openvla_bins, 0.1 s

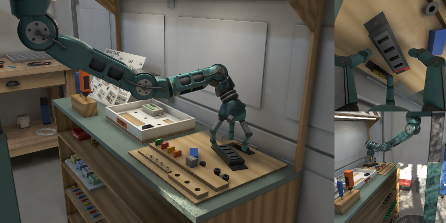R 223 110 1190, 0 95 32, -73 -22 65, 95, tips 0 -56 152, 48 28 152, -48 28 153. Base. Camera 1389, -1 -95 -32

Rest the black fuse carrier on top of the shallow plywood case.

129 129 127 129 129 129 165 128 128 128 128 128 128 128 128 128 128 128 128
